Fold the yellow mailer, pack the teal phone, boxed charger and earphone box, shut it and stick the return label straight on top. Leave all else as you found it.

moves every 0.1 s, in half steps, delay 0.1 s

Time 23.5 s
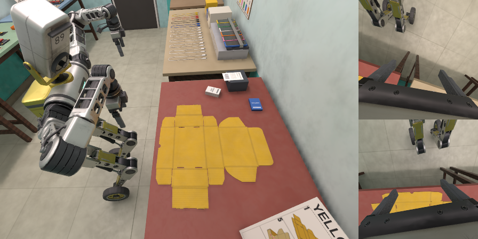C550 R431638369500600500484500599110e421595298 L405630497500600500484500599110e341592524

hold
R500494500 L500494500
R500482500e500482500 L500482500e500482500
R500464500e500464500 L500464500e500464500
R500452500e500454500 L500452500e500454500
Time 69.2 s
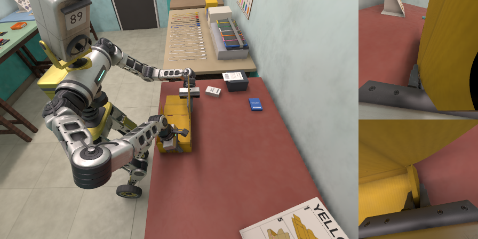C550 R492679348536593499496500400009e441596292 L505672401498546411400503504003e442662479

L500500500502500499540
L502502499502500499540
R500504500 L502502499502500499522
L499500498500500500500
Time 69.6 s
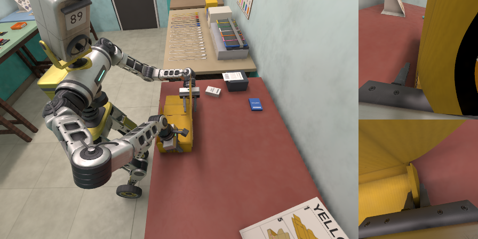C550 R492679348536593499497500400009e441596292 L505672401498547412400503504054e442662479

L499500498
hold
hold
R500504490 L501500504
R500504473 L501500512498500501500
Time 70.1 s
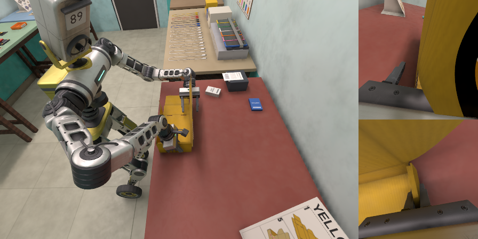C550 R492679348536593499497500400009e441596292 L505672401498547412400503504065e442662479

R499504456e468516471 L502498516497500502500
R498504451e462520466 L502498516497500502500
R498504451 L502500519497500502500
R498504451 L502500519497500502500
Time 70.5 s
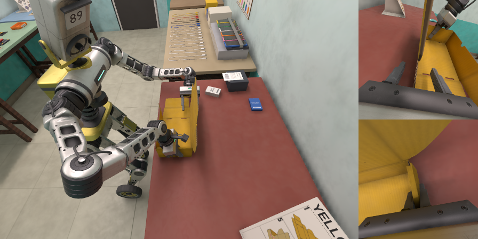C550 R491679341536593499497500400009e435599286 L505671404497545411400502504065e441661480

R498504451 L500498517497500502500
R500504450 L498498517497500502500
R498504461 L476504515496500501500
R500504480 L442508509493500500500e448532524
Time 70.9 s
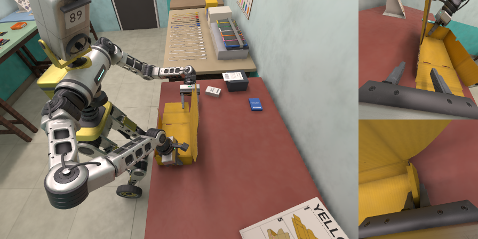C550 R491679331536593499497500400009e427600281 L505671408497543410400500504065e440661482

L415512504493500500500
L404514502493500500500
L403514501493500500500
L401516502491500502500
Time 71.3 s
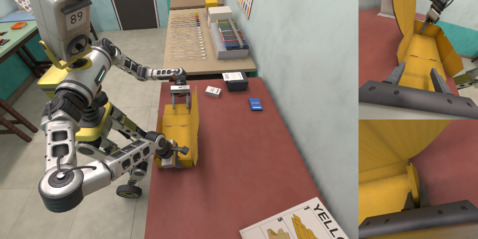C550 R491679328536593499497500400009e425601280 L489673409497539408400500503065e426667488

L401512502e409512526
L400508503496502501500e411504525
L401504502e412496526
L398502502e413488528
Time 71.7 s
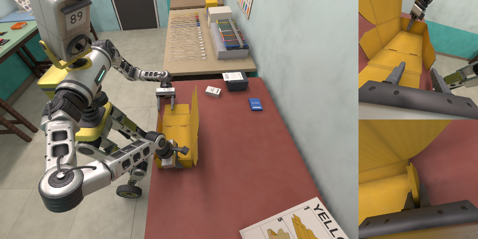C550 R491679328536593499497500400009e425601280 L467676410497535406400500503065e406670495

L412502489e426488518
L434504469e453496501
L469504456e488510481
L509504453e523522468
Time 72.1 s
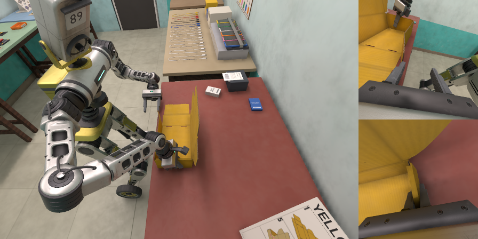C550 R491679328536593499497500400009e425601280 L449676408497534406400500503065e391668498

L544504462e551524464
L563502477e561518469
L568500484e563514470
L566502475
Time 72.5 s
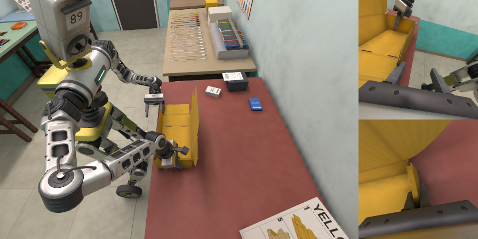C550 R491679328536593499497500400009e425601280 L456677400497534406400500504065e399672492

L559502463
L546502448
L526500438
L505500431
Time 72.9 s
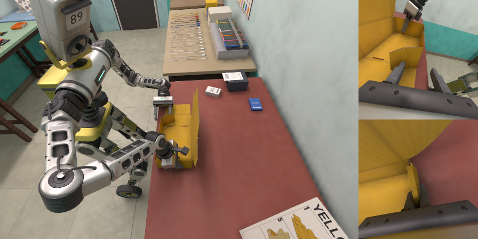C550 R491679328536593498496500400009e425601280 L468677392496534406400500504065e412675483

L495498446
L495500474
L498500494
hold
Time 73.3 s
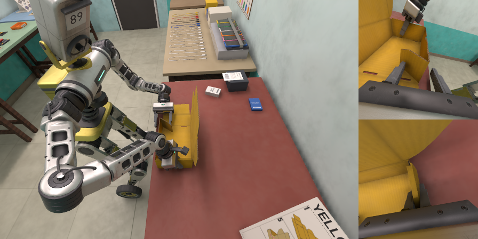C550 R491679328536593499497500400009e425601280 L468677381496534406400500504066e415676476

hold
hold
L502500499500500500460
L502500499500500500460
L503500498500500500460
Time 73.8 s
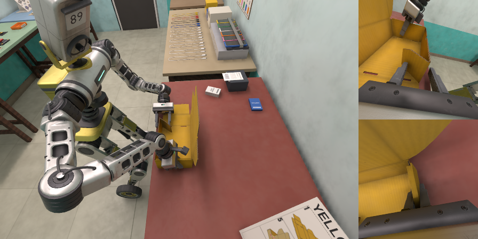C550 R491679328536593499497500400009e425601280 L468677381497534406400500503039e415676476

L503502498500500500474
hold
L505502496
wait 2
R498514507501496502507 L504500505502500499540
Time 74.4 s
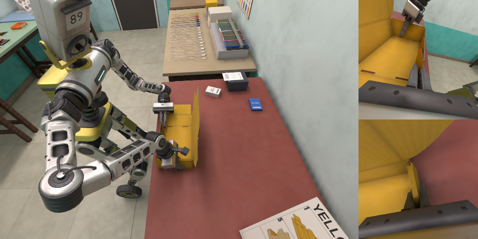C550 R491679327536593498495500400009e425601280 L468677381497534406400499503006e415676476

R498524507 L505498516502500499540
R497532502 L509494546500500500540e494494525
R497532500 L518494574500498500521e487490540
R497528500e503516500 L538498584500488500500
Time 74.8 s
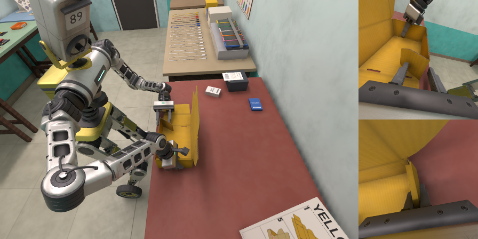C550 R491681328536593499497500400010e426601281 L469676386497534406400500503053e415675479

Re499518498 L558500577500474500500
L570500570500466500500
L575502566500462500500
L580504560500464500500
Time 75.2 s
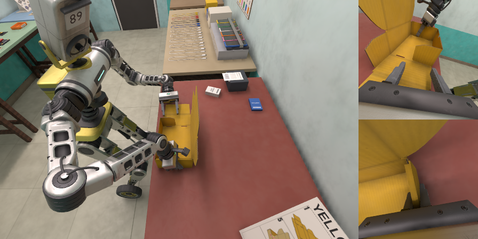C550 R491682328535594499497500400010e426602281 L480676403512534407401500487065e411673487

L582502549500470500500
L588502527500482500500
L593502507
L596500498e579488465
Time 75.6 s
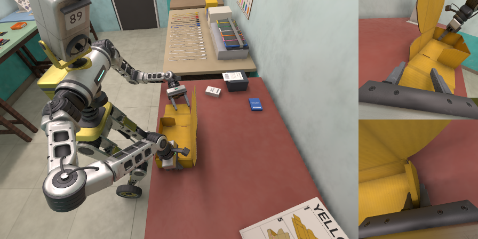C550 R491682328535594499497500400009e426603281 L497676413532534411406500466065e414672487

L594500494e577484462
L578502481
L555506466
L517506452
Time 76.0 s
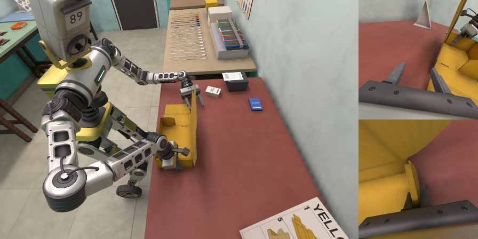C550 R491682328535594499497500400009e426603281 L517676411532534411406500466065e431669479

L481506449
R500522500 L456504458501506502500
L440504467501516502500
L441504459500522500500
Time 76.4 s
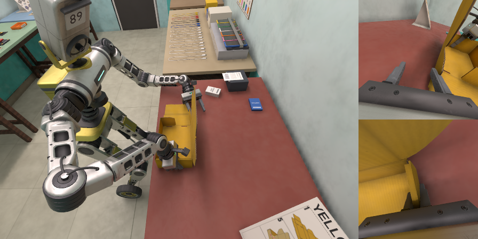C550 R491682328535594499496500400009e426603281 L514677402530534411405500468065e431670476

L447506447500528500500
L462504436501530502500
R500522500 L476502435501530502500e534492459
L491500432500528500500e541484449
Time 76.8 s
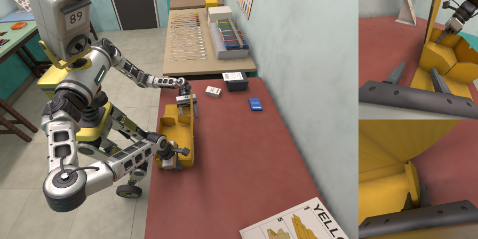C550 R491682328535594499497500400009e426603281 L504677392513534407401500486065e432670473

L503500438500526500500e547478449
L508500461e533482467
L505502486500504500500
hold
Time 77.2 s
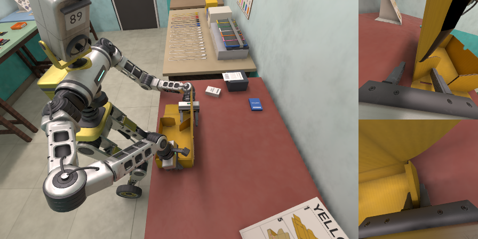C550 R491682328535594499497500400009e426603281 L503677380497534406400500504065e441666464

hold
hold
hold
L504504499
L506504498
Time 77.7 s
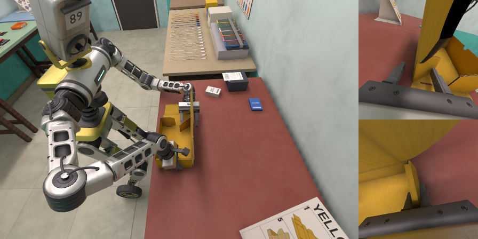C550 R491682328535594499497500400009e426603281 L503677380497534406400500504065e440666464

hold
hold
hold
L503502498501500502460
L503502498501500502460
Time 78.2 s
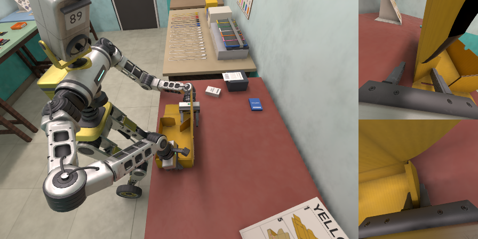C550 R491682328535594499497500400009e426603281 L503677380497534406400500504065e441666463

L503502498500500500460
L506504498500500500467
hold
L502502496
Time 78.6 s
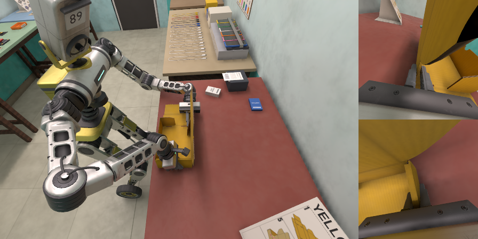C550 R491682328534594499497500400010e426602281 L504677380496534406400500504007e441666463

hold
hold
R502510499499502496490 L500500503500498500539
R502498499 L494498515
R500496497 L489494548
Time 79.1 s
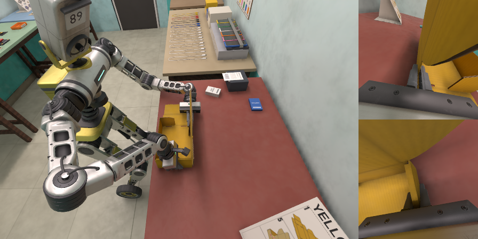C550 R491682328534594499497500400009e426603281 L504677380496534406400499504020e441666464

R502496499502500496500 L488492577501498502500
L487486575498488514500
R501498502503500500500 L485484556496478528500
R500498500504500499500 L484482545497470535500
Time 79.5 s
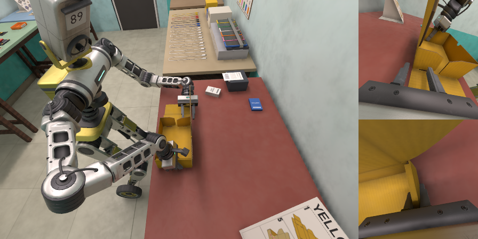C550 R491681328536593499497500400009e425603280 L501675393499534406400495500045e436667473

R500496500506500498500 L485480539497468540500e456514531
L483478538497468540500
R500498500506500501500 L485478536496466538500
R500498500506500501500 L483480538495466539500
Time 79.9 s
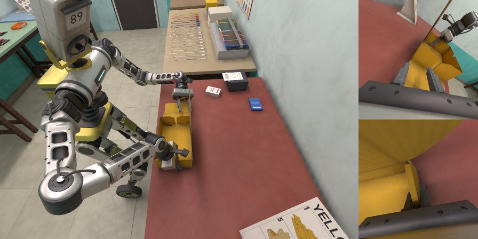C550 R491681328536593502497503400009e424603279 L498670402511534407408468477045e427670481

R500496500504500499500 L483480538496468541500
R500496500504500499500 L485480536496468541500
R500498500507500500500 L485478536497466540500
R502498499 L483480538497468540500
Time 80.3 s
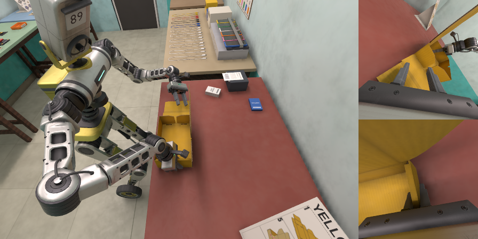C550 R491680328536593505497506400009e423603279 L494666410524536410430443458045e419670488

R500498500506500501500 L483478538495468539500e474498519
R500498500506500501500 L483480538496466541500e479498516
R499498498504500499500 L483480538497466540500e485494516
R500498500504500499500 L486482538497468540500
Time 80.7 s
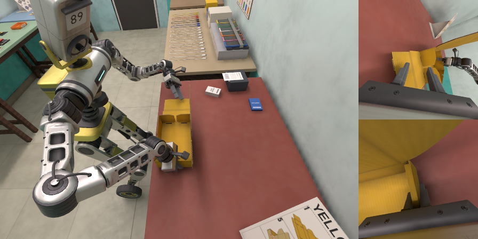C550 R491680328536593509497510401009e421603278 L491661419534543416462425446045e414670493

R500498500506500501500 L486490538496470538500
R502498499507500500500 L489514538496478528500
R500496500509500498500 L493542540498486517500
R500498500510500500500 L497566542
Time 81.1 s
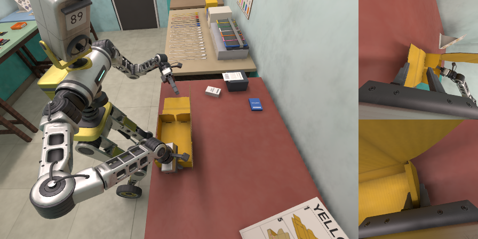C550 R491679328536592512497514401009e419603277 L488660427539551423494418443045e410668497

R499498498510500500500 L501576537
R499498498507500500500 L500558507501502502500
L499530476501504504500
R501500502500500500500 L499508453501508504500
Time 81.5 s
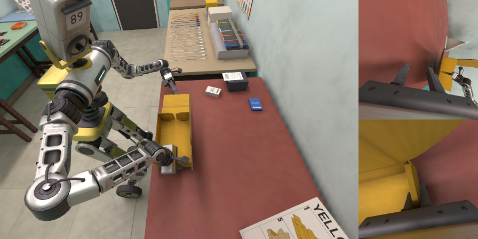C550 R491679327537591518497520402009e417604276 L488674433539552424498418443045e402669498

R501502502496500501500 L499494446501510504500
R498504501490500500500 L499478448500510507500
R498504501486500501500 L498470451500510507500
R500506503486500501500 L497466450499506506500e542504473
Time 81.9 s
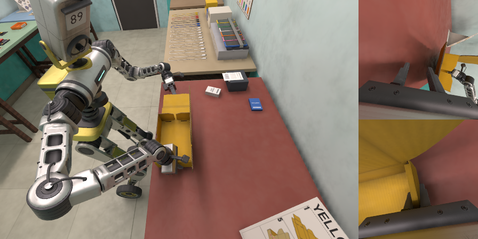C550 R491679328536592513497515401009e419604277 L487672421530554422498418442045e412670493

R501506502484500499500 L497468447e536508468
R498506501486500501500 L499472443e533508465
R500504503487500500500 L498478441
R501504504490498500500 L498484441
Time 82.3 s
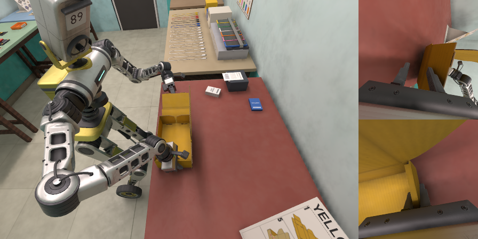C550 R491681328536593504496506400009e423603279 L487666411528555421498418443045e418671488

R500504503493498500500 L498488441
R500502500 L501490444
L500494447502500499500
L499502453509500498500
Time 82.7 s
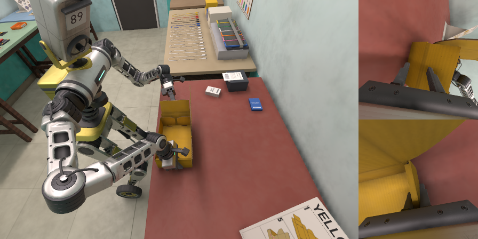C550 R491681328535594499496500400009e425603280 L486663398528555421498418443045e424672478

L499508456517500500500
L499512458527500500500
L498514464537500499500
R501500504500500497500 L498520474546502501500
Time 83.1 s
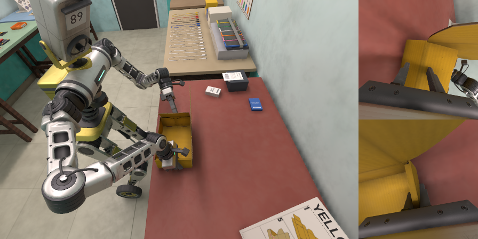C550 R491682327535594498497500400009e425603280 L486664389529566431498428431045e434670470

L498524484550502500500
L497522492552500499500e566454468
L499518498553500500500e574438475
L501514502553500500500e576428475
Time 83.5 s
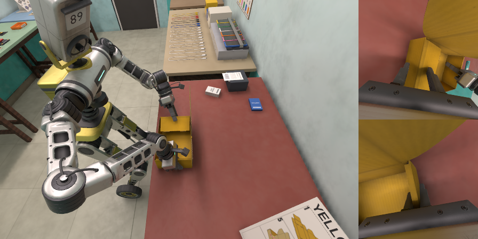C550 R491681328535594499497500400009e425603280 L486668386529584454497453412045e444664464

L501512504552500499500e569424468
L502516506549500498500e557428467
L506520505543500497500e544434469
L516530505526500498500e529454488
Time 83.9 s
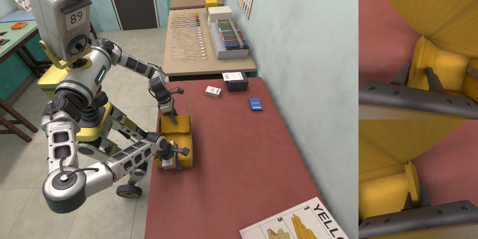C550 R491682328534594499497500400009e426603280 L486670386531595492496492400046e461645456

L525540506509500496500e514474509
L530546507501500494500e509484518
L528542507499500496500e508486517
Re500494500 L517526502e504492509
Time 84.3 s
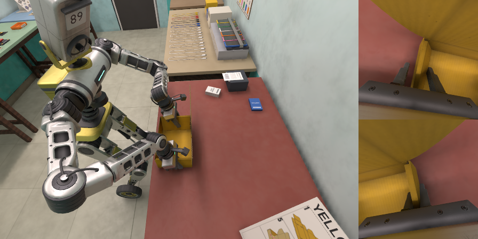C550 R491681328535594499497500400009e426603280 L491677387535594499496500400046e463641457

hold
hold
L501504504
L501504504502500499460
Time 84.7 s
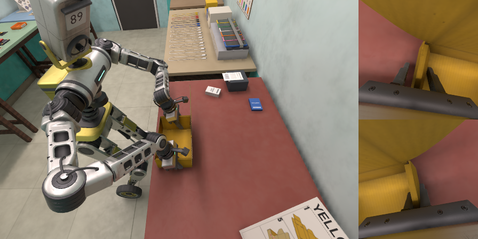C550 R491681328535594499496500400009e426602280 L493680387535594498496500400046e464639458

L501504504502500499460
L503504510503498500469
hold
hold
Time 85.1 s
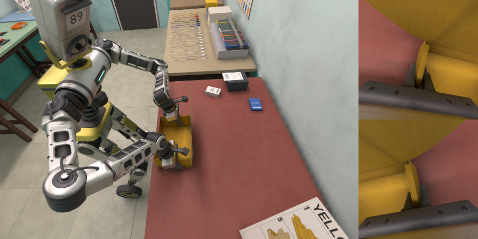C550 R491682328534594499496500400009e426602281 L493680387536593498497500400009e464639459

hold
hold
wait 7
R502506499499498496507 L499514498501500502507
R502512499 L499524498
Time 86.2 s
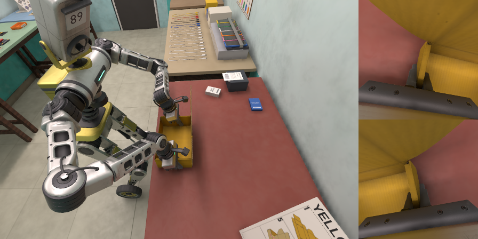C550 R491682328534594499496500400009e426602281 L493680387536593499497500400009e464639459

R502516499 L499532498
R502520499 L499534498
R502522499 L500532500500500500500
hold
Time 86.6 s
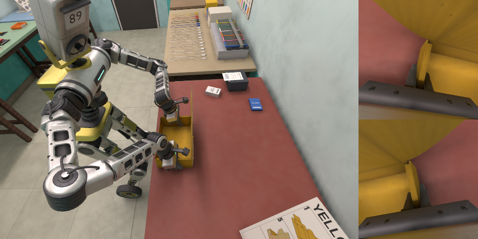C550 R491682328534594498496500400009e427602281 L493682387534594499496500400010e463640458

hold
hold
hold
hold
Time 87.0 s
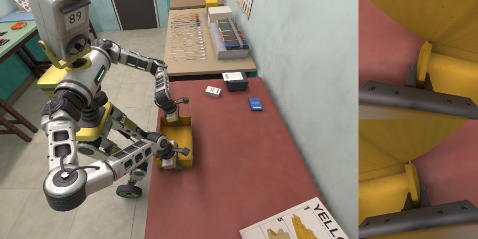C550 R491682328534594498496500400009e427602281 L493682387534594499497500400010e463640458

hold
R500510500500500497521 L500516500500500497521
R500500500500500500500 L500504500500502500500
R502488499500498497500 L502492499
R499472498500498493500 L502478499500500493500
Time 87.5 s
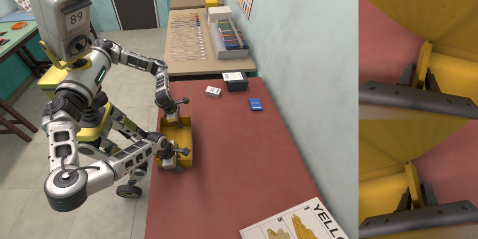C550 R491681328533594499496500400030e426602281 L492682387532595499496501400031e464640458

R484446499 L488448497e515464504
R473422500 L473424498498500497500e525438506
R466412498 L466412501e529416506
R464418492 L464410502497500500500e526406505
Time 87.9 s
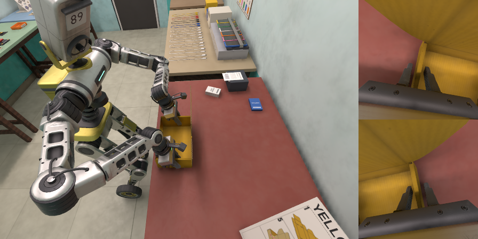C550 R487668328536593499497500400030e418599277 L489669387536593499496500400031e468628459

R471442469501498504500 L464410505491500502500e519410518
R478470441499496508500 L462412506481500504500e509426536
R486496418498496511500 L459414509472500506500e501448544
R489508406500494513500 L458412511468500507500
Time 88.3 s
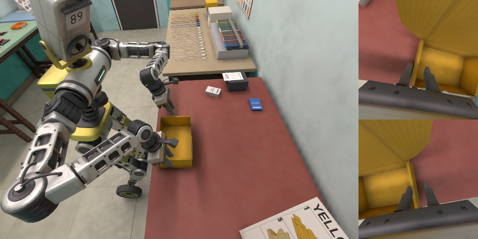C550 R482658321534594499499500400030e409599274 L482652388535593492496493400031e471614463

R488514401500494513500 L458412511466500505500
R490514400498494514500 L460412510465500507500
R490514400498494514500 L458412511465500507500
R490512400500494513500 L460412513464500505500
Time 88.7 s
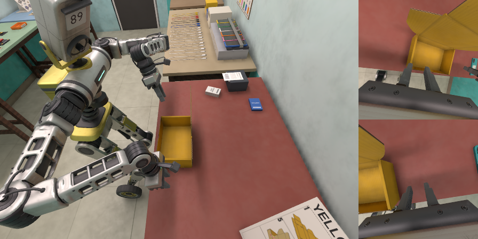C550 R479660298523597500504499400030e398604272 L472631391531589467497466406031e469609476

R490512400498494511500 L460410513465500504500
R490512400497494512500 L463416511469500506500
R490512400497494512500 L478448507481500504500
R490512400497494512500
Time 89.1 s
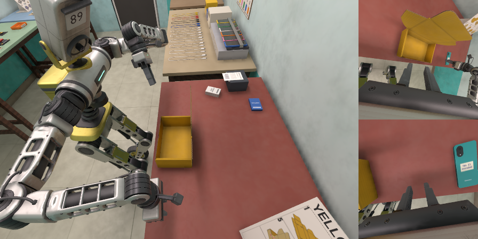C550 R476662279515599501508500400030e396605272 L464614394529580448499446416031e468607481

R491512402498492514500
R491512402498492514500e532488506
R488512401498494511500e538484507
R490510407497496510500 L499500498
